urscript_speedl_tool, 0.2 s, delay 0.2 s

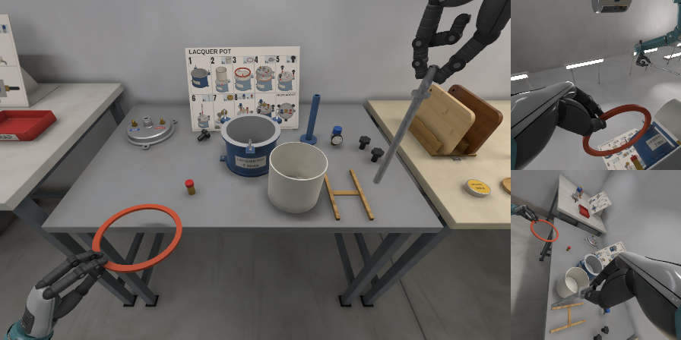R 235 119 314, 0 100 0, -77 0 64, 0, tips 16 36 124, 16 57 125, 7 45 63. L -300 442 198, 59 8 80, -6 100 -6, 1, tips 16 -39 124, 22 -55 125, 4 -55 125. Base. Head 0 44. Camera 1291, 0 69 72, 100 0 0

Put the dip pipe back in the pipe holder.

speedl(in_tool([0.000, 0.000, 0.000, 0.00, 0.00, 0.00]), a=5) # right
rq_move(255) # right
set_thumb([0.000, 0.000, 0.000]) # right
set_index([0.000, 0.000, 0.000]) # right
set_middle([0.000, 0.000, 0.000]) # right
speedl(in_tool([-0.115, 0.033, 0.070, 0.12, -0.39, -0.03]), a=5) # left
rq_move(255) # left
set_thumb([0.000, 0.000, 0.000]) # left
set_index([0.000, 0.000, 0.000]) # left
set_middle([0.000, 0.000, 0.000]) # left
set_base([0.000, 0.000, 0.00])
set_head([0.00, 0.00])
